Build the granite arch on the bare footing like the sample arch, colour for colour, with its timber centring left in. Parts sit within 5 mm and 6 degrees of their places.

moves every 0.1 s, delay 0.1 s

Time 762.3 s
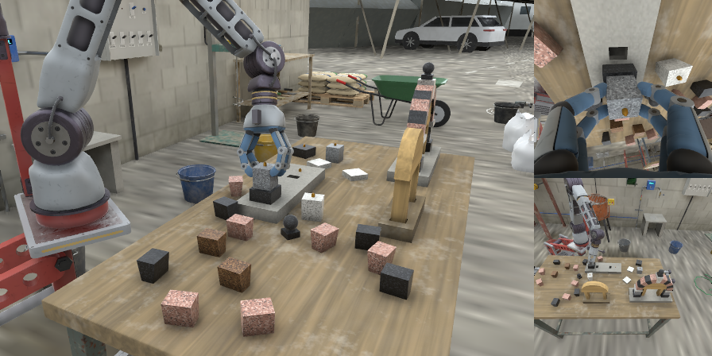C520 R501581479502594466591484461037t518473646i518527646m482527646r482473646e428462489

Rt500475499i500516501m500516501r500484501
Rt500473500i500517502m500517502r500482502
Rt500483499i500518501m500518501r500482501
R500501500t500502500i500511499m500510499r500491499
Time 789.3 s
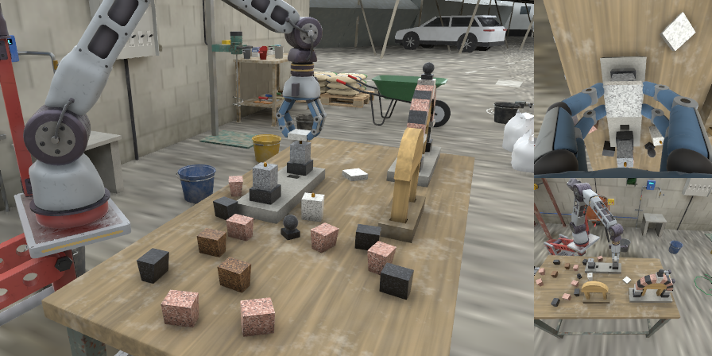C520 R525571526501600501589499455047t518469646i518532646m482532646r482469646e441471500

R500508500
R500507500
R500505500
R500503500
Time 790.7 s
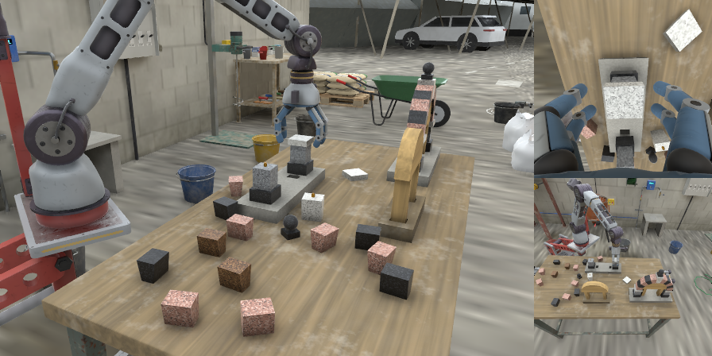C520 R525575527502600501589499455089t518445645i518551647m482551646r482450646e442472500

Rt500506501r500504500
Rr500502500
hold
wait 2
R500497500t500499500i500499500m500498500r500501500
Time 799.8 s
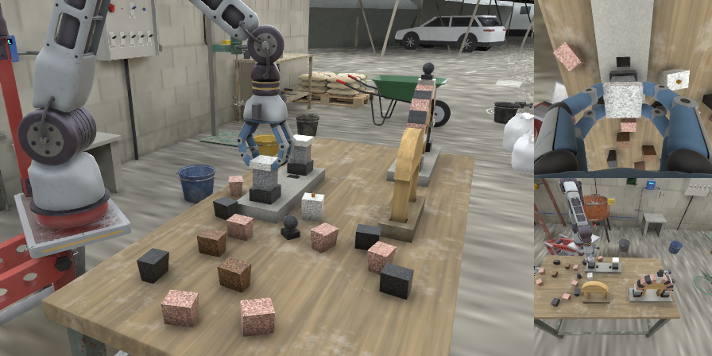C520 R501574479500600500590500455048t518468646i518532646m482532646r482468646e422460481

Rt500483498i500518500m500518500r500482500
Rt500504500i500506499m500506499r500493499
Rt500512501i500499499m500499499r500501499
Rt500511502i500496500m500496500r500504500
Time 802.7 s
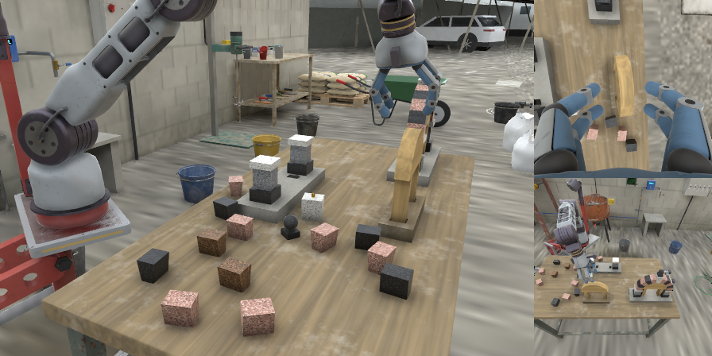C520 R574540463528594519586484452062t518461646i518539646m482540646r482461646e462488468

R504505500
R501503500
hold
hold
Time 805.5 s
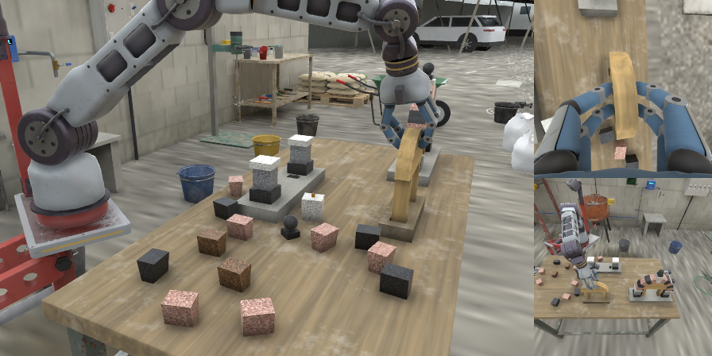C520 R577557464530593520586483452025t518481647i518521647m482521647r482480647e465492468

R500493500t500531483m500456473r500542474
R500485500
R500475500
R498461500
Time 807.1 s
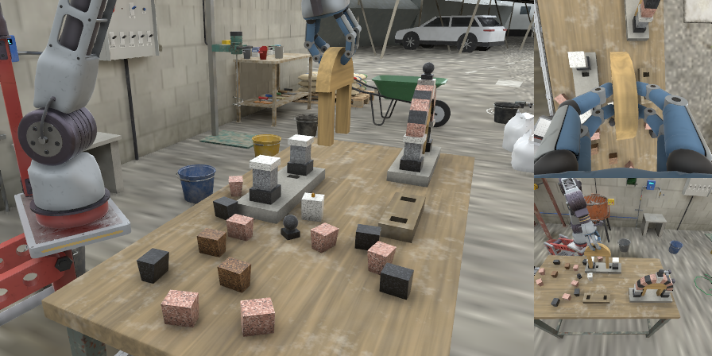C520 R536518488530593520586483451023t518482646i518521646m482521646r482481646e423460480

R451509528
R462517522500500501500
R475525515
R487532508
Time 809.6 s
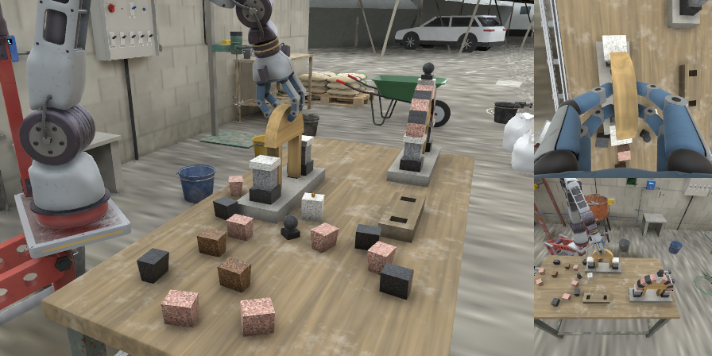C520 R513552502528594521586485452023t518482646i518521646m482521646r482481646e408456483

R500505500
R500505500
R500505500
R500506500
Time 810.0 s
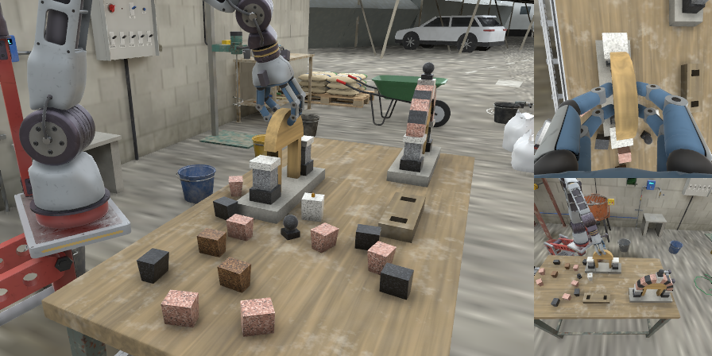C520 R513555502528594521586485452023t518482646i518521646m482521646r482481646e409456483

R500505500
R500504500
R500503500
R500502500
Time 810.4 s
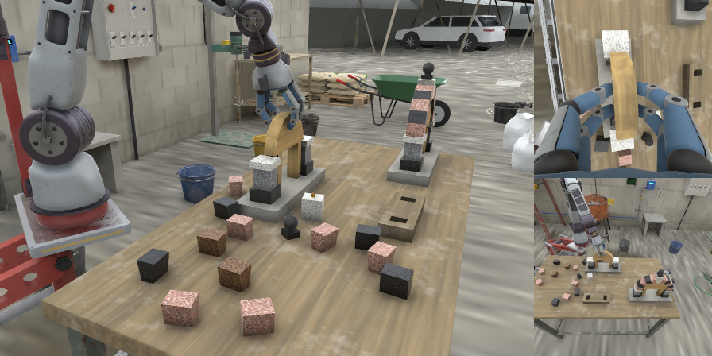C520 R513557502528594521586485452023t518482646i518521646m482521646r482481646e410456484

hold
R500501500
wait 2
Rt500500498i500487495m500488495r500509496
Rt500481499i500511500m500511500r500489500
hold
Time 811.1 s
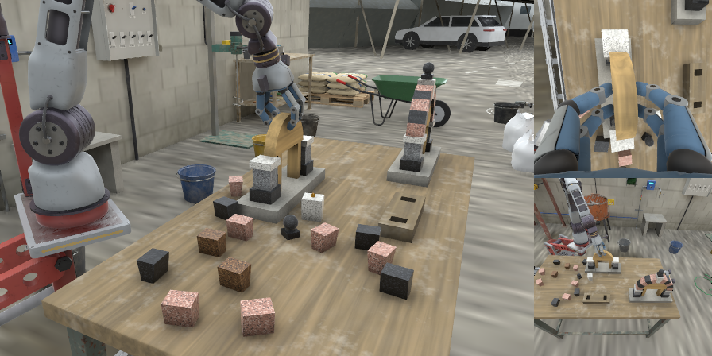C520 R513557502528594521586485452025t518479646i518520646m482520646r482479646e411456484

Rt500480499i500513501m500513501r500490499
R500501500t500492500i500513500m500513500r500488499
Rt500501501i500506500m500506500r500493500
Rt500506502i500502500m500502500r500497501
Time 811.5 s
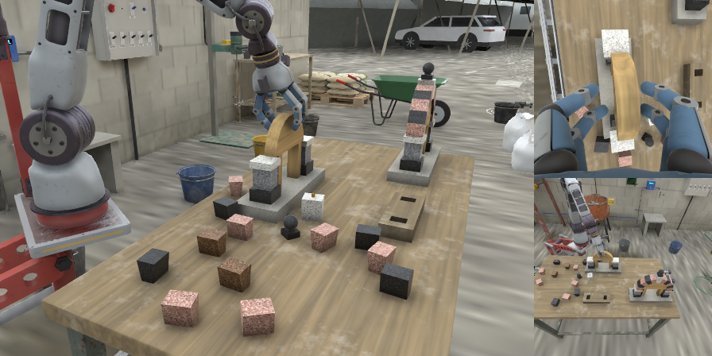C520 R513558502528594521586485452059t518459645i518535646m482535646r482467645e411456484

hold
hold
hold
hold
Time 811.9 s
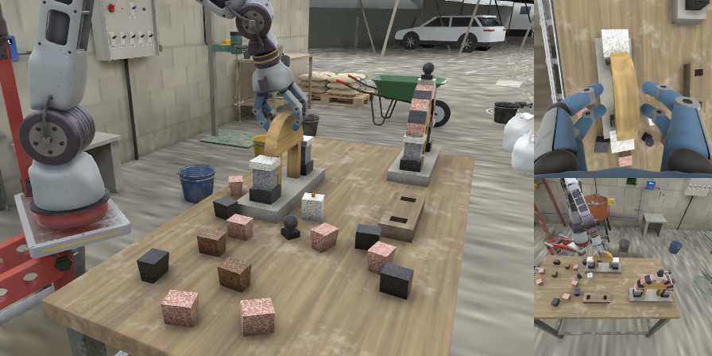C520 R513558502528594521586485452054t518465647i518535646m482535646r482465646e411456484

hold
hold
hold
R499496500t500497500i500503500m500503500r500497500
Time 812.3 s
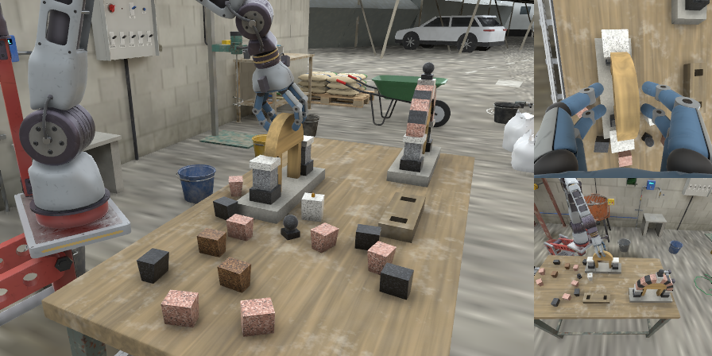C520 R513558502528594521586485452053t518465647i518535646m482535646r482466646e411456484

R499490499t500494500i500506500m500506500r500493500
R497478498t500493500i500507500m500507500r500493500
R496469496500499501500
R494458494500497501500
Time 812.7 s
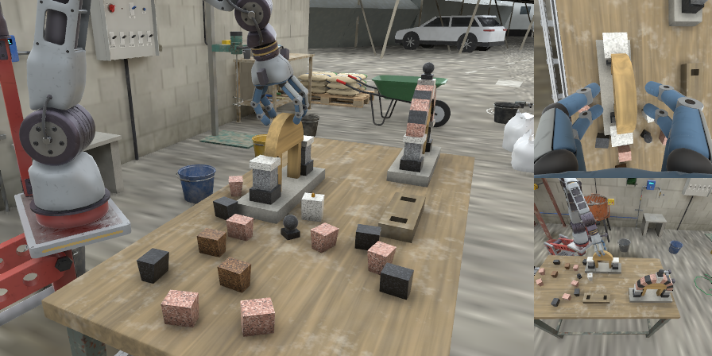C520 R512552502528594521586485452065t518459647i518540646m482540646r482460647e408456483

R496456492500495501500
R499470485500493502500
R505492477500490503500
R510512466501485504500
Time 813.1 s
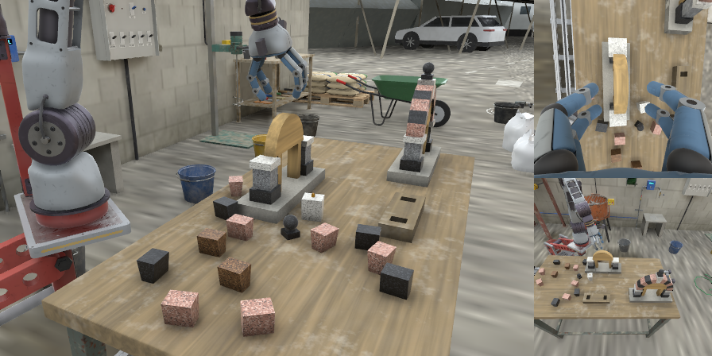C520 R510538497524594523590487459067t518458647i518542646m482542646r482459646e403455482

R514521459503479504500
R516528454504475504500
R517530452505473504500
R517532451506471503500
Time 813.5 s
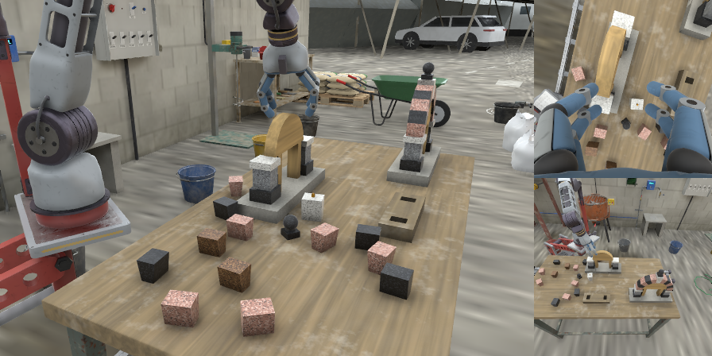C520 R515546481511594532599493487067t518458647i518542646m482542646r482459646e417458477

R518533450508471503500
R518533449509471502500
R519534448510471501500
R519535447512471500500
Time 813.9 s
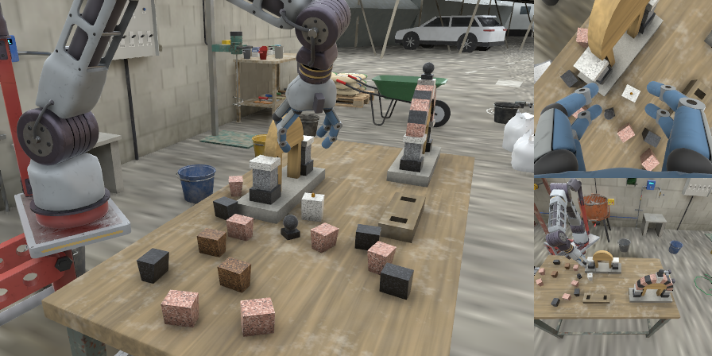C520 R522559461492590543596496526067t518458647i518542646m482542646r482459646e439470464

R518536447513472499500
R517538450511478499500
R514538456509484499500
R510533470505491499500
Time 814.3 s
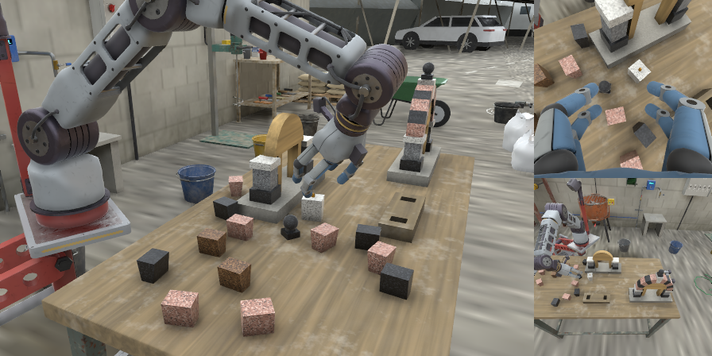C520 R528574440476582551582488557068t518458647i518542646m482542646r482459646e460492448

R505526484503496499500
R502516495
R500511498500499500500
hold
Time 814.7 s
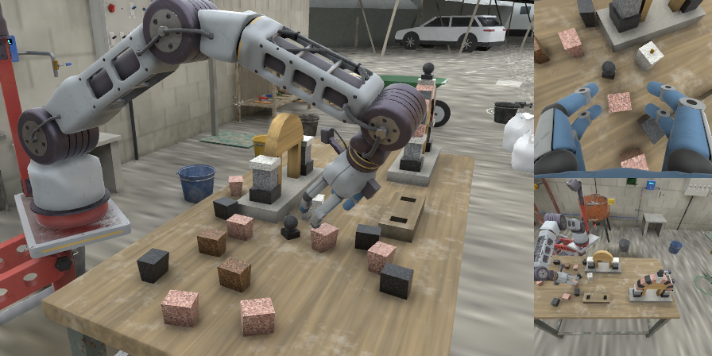C520 R530583434474580553578485561067t518458647i518542646m482542646r482459646e466504441

R500501501
hold
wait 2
R498507501
R496514503
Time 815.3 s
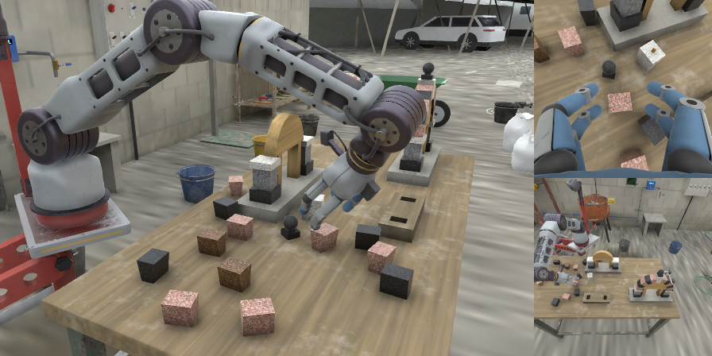C520 R530584434473581553578485561067t518458647i518542646m482542646r482459646e466505441

R496520504
R496520505
R497520504
R497517504
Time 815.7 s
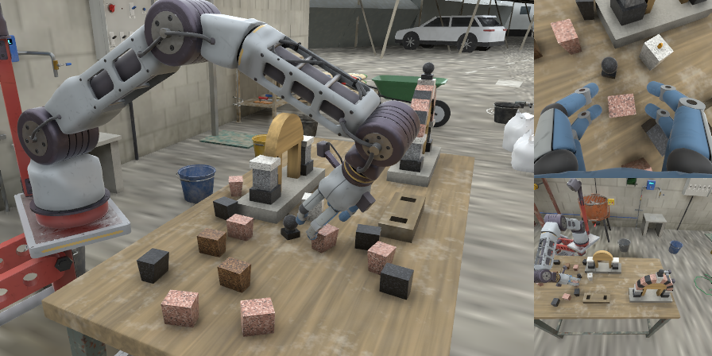C520 R529591435473581553578485561067t518458647i518542646m482542646r482459646e467505441

R498513503
R498508503
R499504501
R500502501
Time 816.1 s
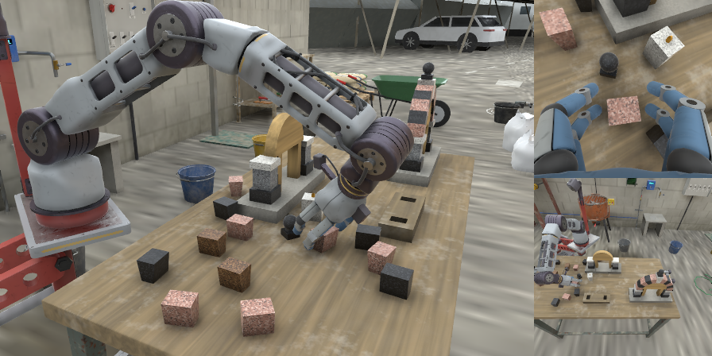C520 R528596437473581553578485561067t518458647i518542646m482542646r482459646e467506441

hold
hold
hold
Rm500487501r500513501
hold
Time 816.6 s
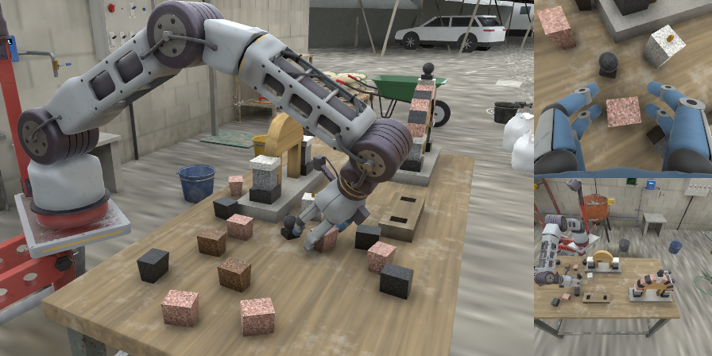C520 R528597437473581553578485561068t518458647i518542646m482542646r482459646e468506442

Rm500482497r500518497
Rm500482496r500518496
Rm500483495r500517495
Rm500483495r500517495
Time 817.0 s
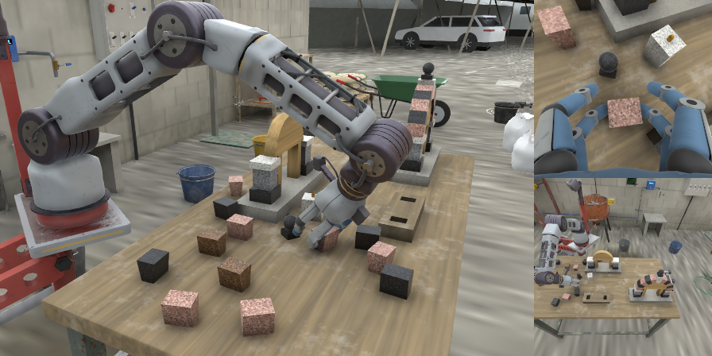C520 R528597437473581553578485561068t518458647i518542646m482528646r482471646e468506442

hold
hold
hold
R500495500r500517495
R500489501
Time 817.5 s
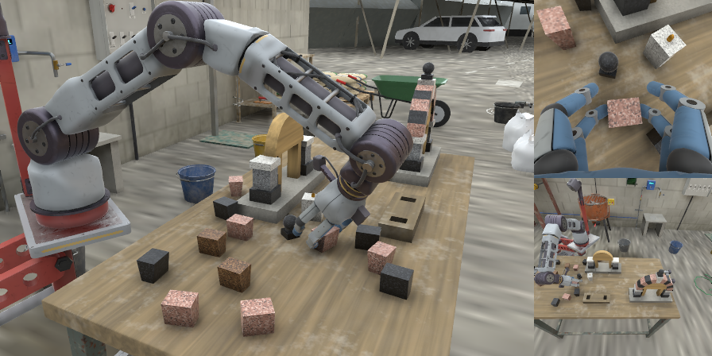C520 R528597437473581553578485561068t518458647i518542646m482528646r482471646e468506442

R500477505
R500466511498500500500
R501452520494502501500
R501445528490504502500
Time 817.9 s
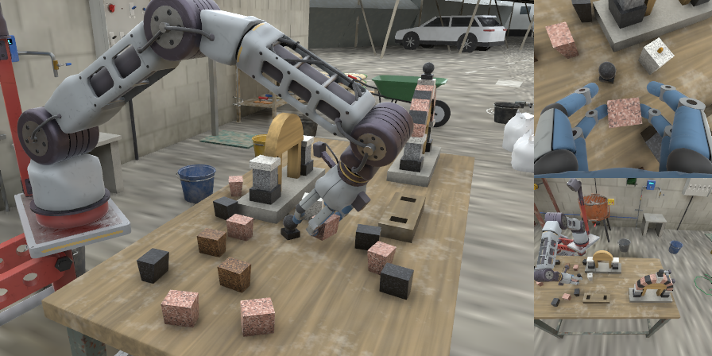C520 R528589439473581552578486561068t518458647i518542646m482528646r482471646e466502444

R501441533485507503500
R500443535480510504500
R500446537475513504500
R501450538473514504500
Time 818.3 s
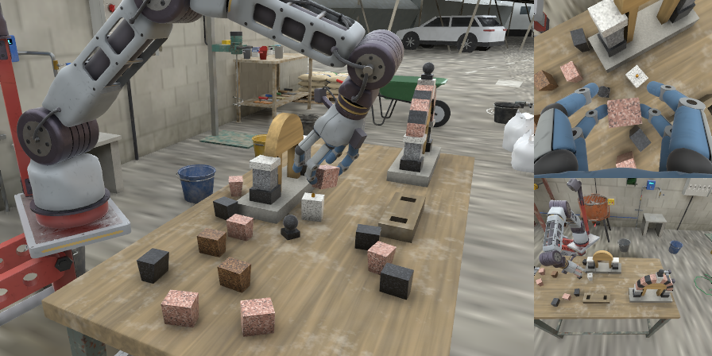C520 R528567451474589538583501555068t518458647i518542646m482528646r482471646e458486457

R501454541472515502500
R502458544472515501500
R501463549472515499500
R502472552473515498500
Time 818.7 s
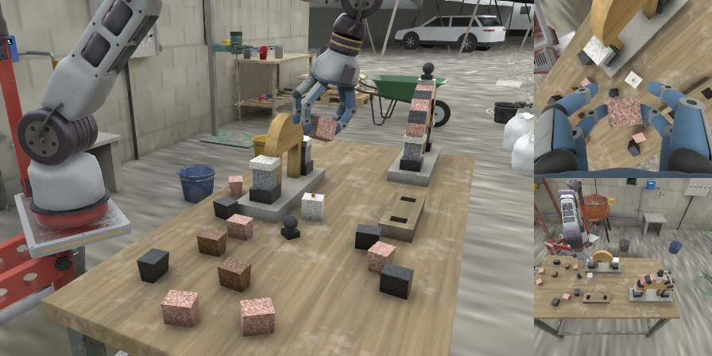C520 R528548466476597507592521533068t518458647i518542646m482528646r482471646e451476474

R501480556473515496500
R502490559473515495500
R501500561473515494500
R501509560473514492500
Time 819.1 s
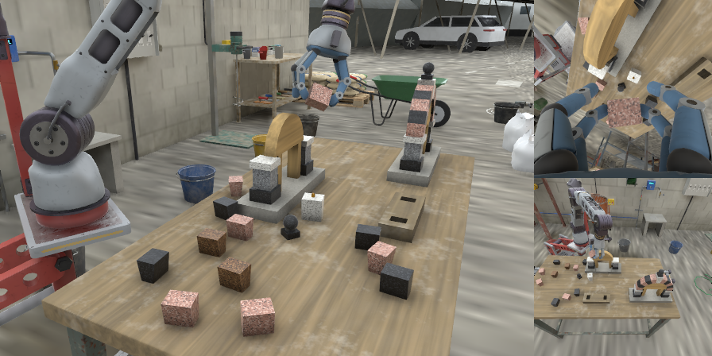C520 R529539488478594475597523504068t518458647i518542646m482528646r482471646e449475491

R501517559473514491500
R501524558473513490500
R502531557475512489500
R501535556479509489500
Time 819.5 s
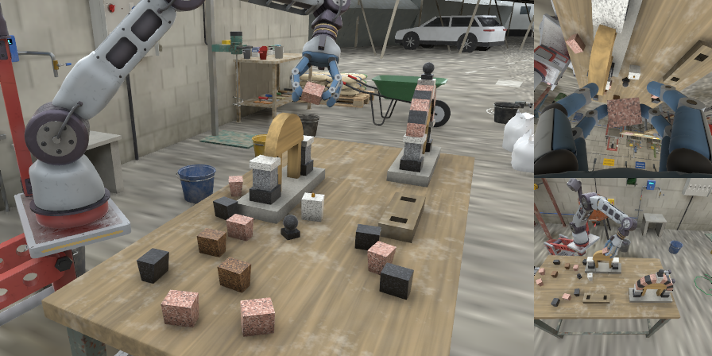C520 R530545511481582446597508478068t518458647i518542646m482528646r482471646e454484510

R500538550484507492500
R498538542489505494500
R497533526494503497500
R497524513
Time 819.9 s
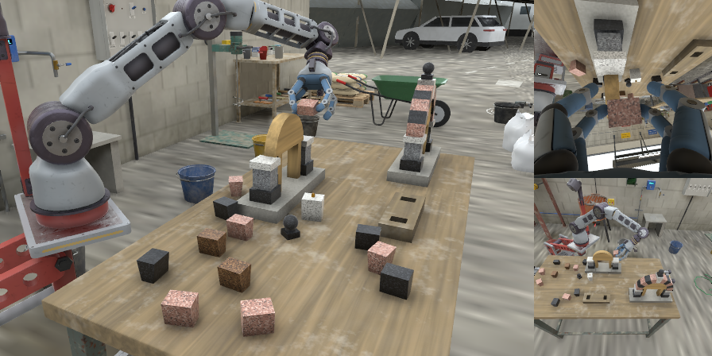C520 R530559531483569429594490468068t518458647i518542646m482528646r482471646e460500527

R498515503499500500500
R498509500
R499504499
hold
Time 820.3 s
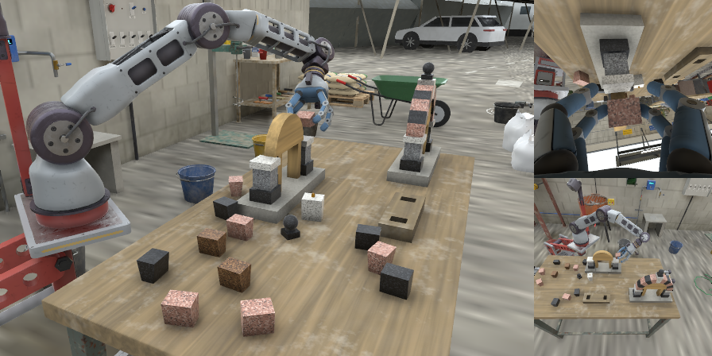C520 R529566534483567428594488468068t518458647i518542646m482528646r482471646e461504530

R500500500
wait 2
R498504498
R497508495
R496510493499500501500
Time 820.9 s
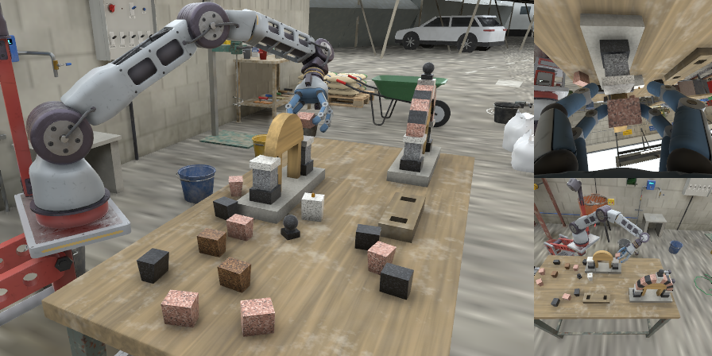C520 R529567534483567428594488468068t518458647i518542646m482528646r482471646e461503530

R496510493
R496509494499500501500
R497507494
R498506496
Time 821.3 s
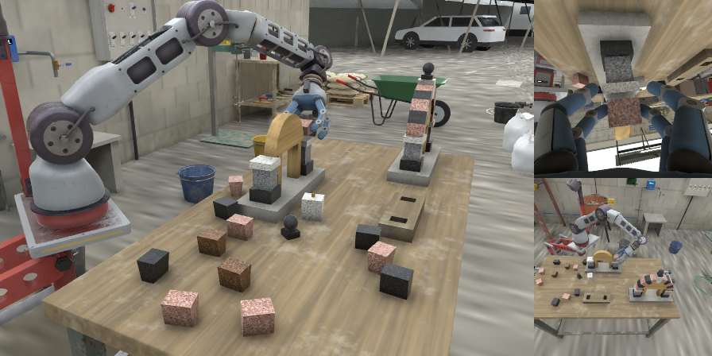C520 R527571531483566427594489468068t518458647i518542646m482528646r482471646e461502529

R498505496
R498504498
R499502498
hold
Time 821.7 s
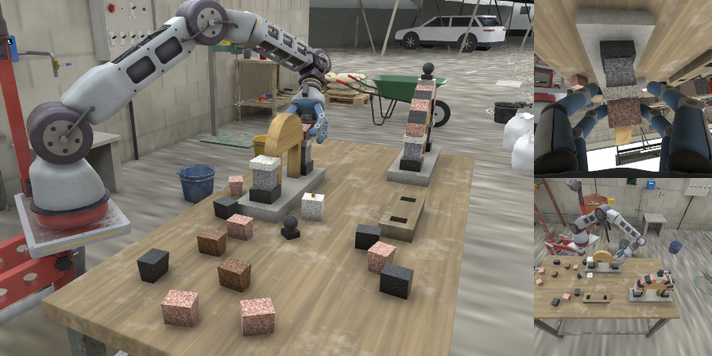C520 R526574529482566427594489468068t518458647i518542646m482528646r482471646e461502529

hold
R500501500t500499500i500501500m500515500r500485500
Rm500516501r500484501
Rm500518501r500482501
Rm500514500r500487500
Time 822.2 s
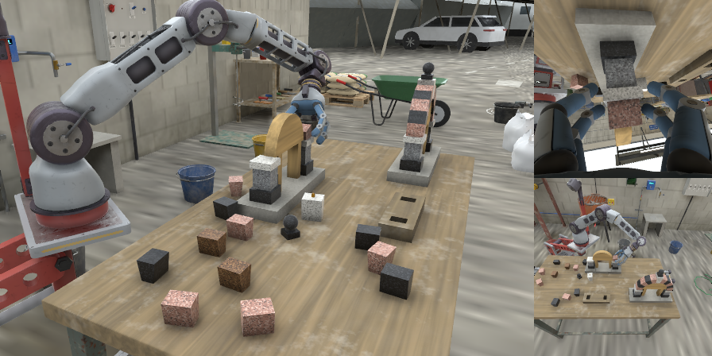C520 R526574529482566427594489468069t518457647i518542646m482539646r482460647e461502529

Rm500503500r500497500
Rm500498500r500502500
Rr500504500
Rm500497500
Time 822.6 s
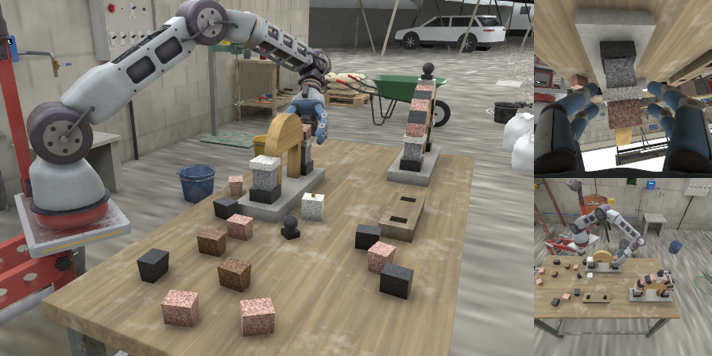C520 R526574529482566427594489468069t518457647i518542646m482545647r482455647e461502529

hold
Rr500501500
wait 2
R500496501t500502500i500498500m500497500r500503500
R501491504t500506499i500491499m500491499r500509499
R502481509t500501500i500498500m500499500r500501500
R502473511t500501500m500500501r500500499
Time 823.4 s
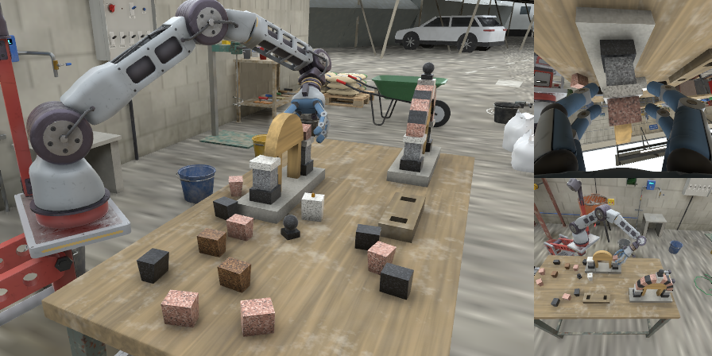C520 R526572530482566427594489468065t518459647i518540646m482540646r482459647e460502529

R499466507t500499500r500498500
R493464499501500500500m500501500r500499500
R484463484
R476464471502500500500
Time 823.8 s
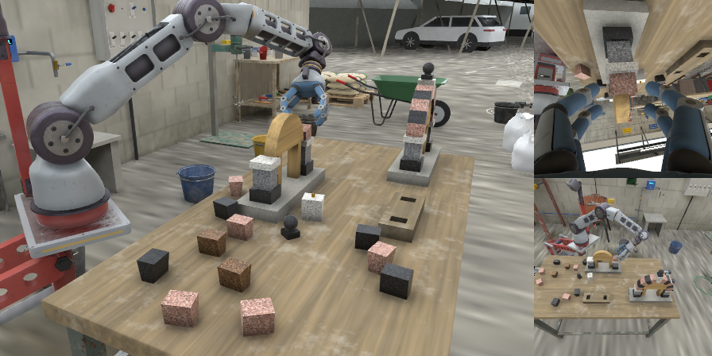C520 R526560532483566427594489468064t518460646i518540646m482541647r482460646e458499529

R470465460503499500500
R466465456505499500500
R465465451506499500500
R466467449507499500500
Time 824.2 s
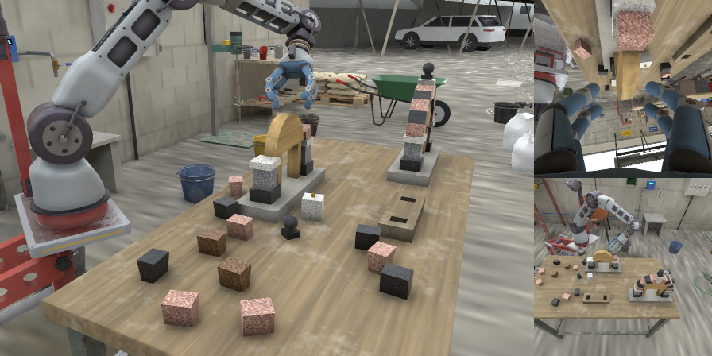C520 R514546518484569430594490468064t518460646i518540646m482540647r482459646e445479517

R467471447508499500500
R467474445508498500500
R468478443509498500500
R469482441509498500500
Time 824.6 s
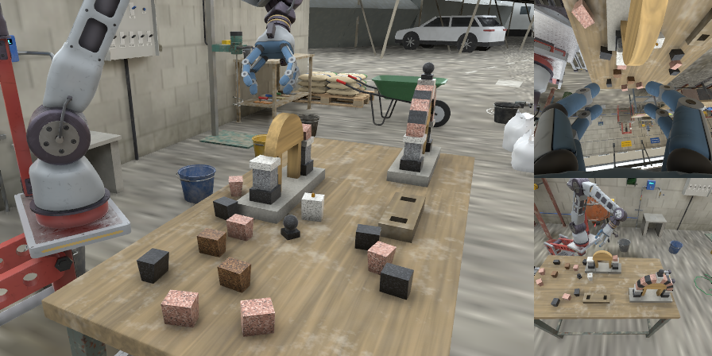C520 R501534497485576437595493470064t518460646i518540646m482540647r482459646e426463500

R472488439509498499500
R474494437508498499500
R476501436508498499500
R477507436508498500500
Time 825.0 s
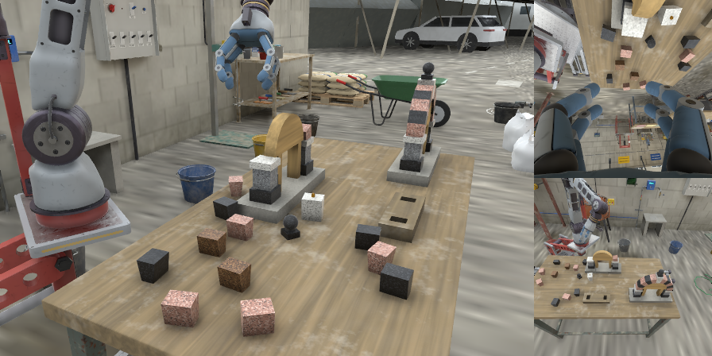C520 R489529473488584447596496472064t518460646i518540646m482540647r482459646e406455486

R479513437508498500500
R482519437508498499500
R485525438508497499500
R487529440508497499500
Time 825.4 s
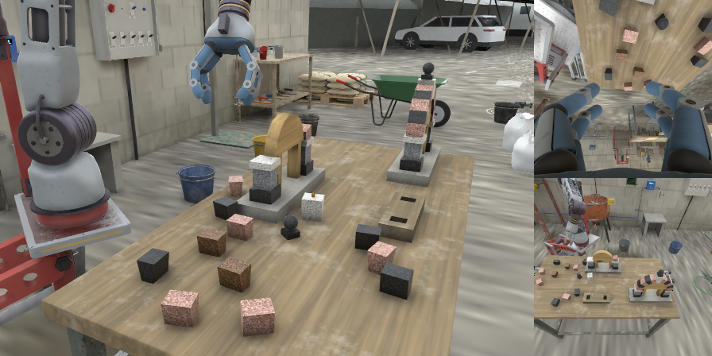C520 R481534447490590457597498474064t518460646i518540646m482540647r482459646e396454481

R490534443508497499500
R491538444508498498500
R492542446508498499500
R493543447508498499500
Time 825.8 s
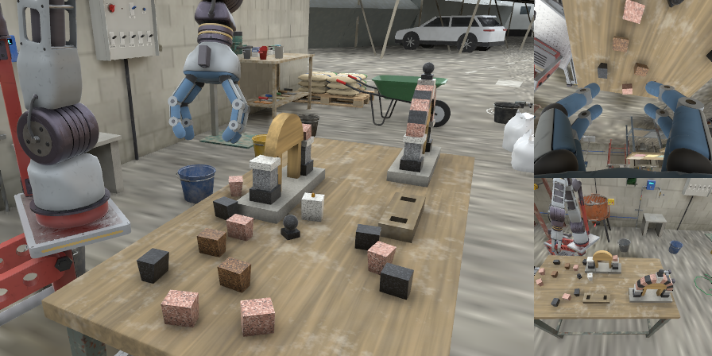C520 R476547424493594467598500478064t518460646i518540646m482540647r482459646e398454476

R495545449506498499500
R495546450505498498500
R496548454504498499500
R497548457503499499500
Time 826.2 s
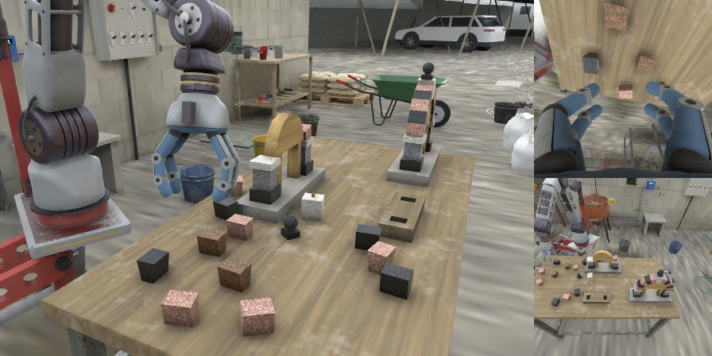C520 R473565403495597477598500481064t518460646i518540646m482540647r482459646e409457465

R498543466
R498535474
R499525485500499500500
R500516492
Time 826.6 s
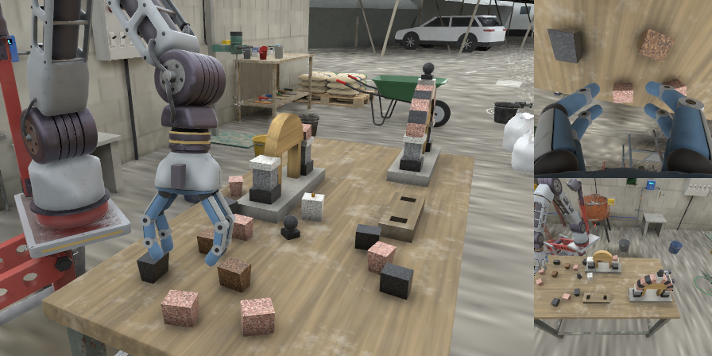C520 R472583389496598480598500481064t518460646i518540646m482540647r482459646e419463451

R500507497
R500502499
hold
hold
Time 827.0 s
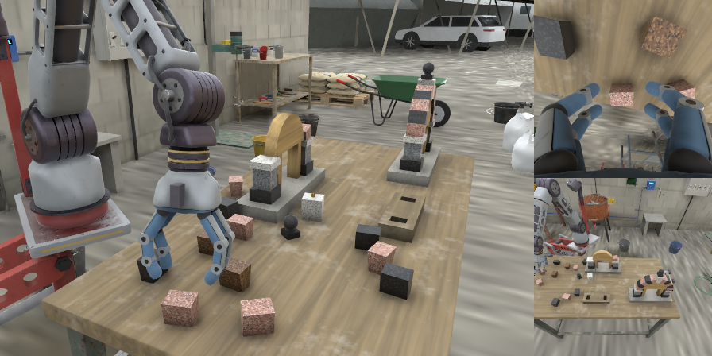C520 R472587386496598480598500482064t518460646i518540646m482540647r482459646e421465448

R499507499
R498514498
R497520496
R497521496
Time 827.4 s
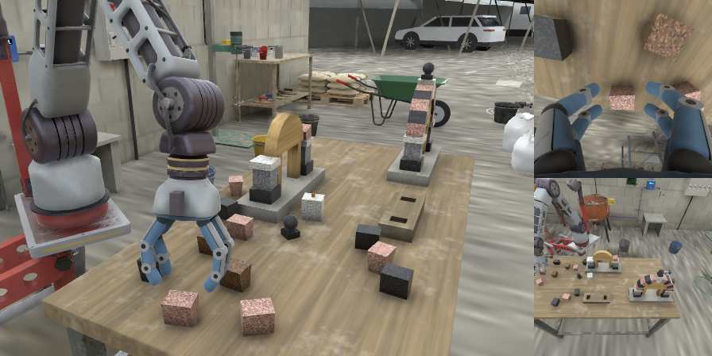C520 R471590386496598480598500482064t518460646i518540646m482540647r482459646e422466447

R498520497
R499518498
R500513499
R500509500
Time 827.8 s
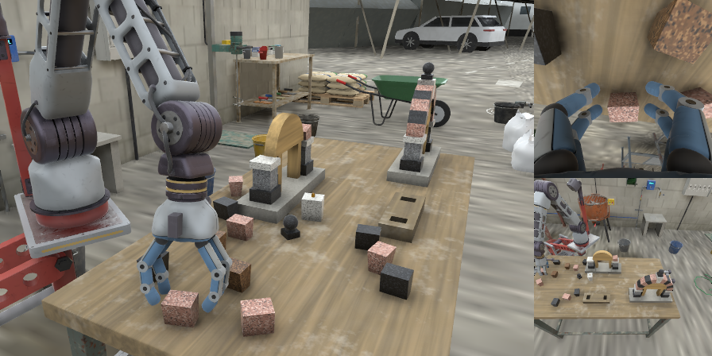C520 R471598384496598480598500482064t518460646i518540646m482540647r482459646e425469443

R500504500
hold
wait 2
Rm500487500r500513500
Rm500486500r500514500
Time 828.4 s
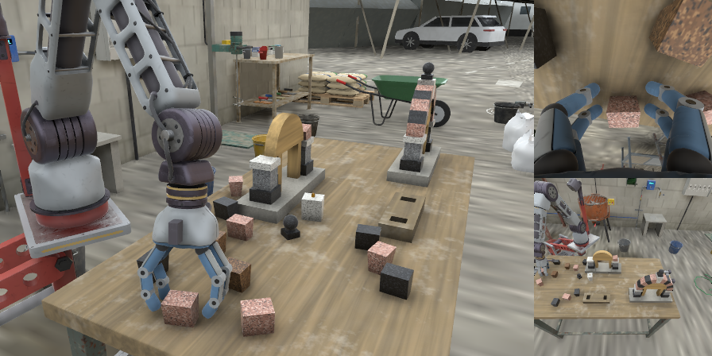C520 R471600384496598480598500482064t518460646i518540646m482540647r482459646e426470442

Rm500482497r500518497
Rm500483496r500517496
Rm500483495r500517495
Rm500483495r500517495
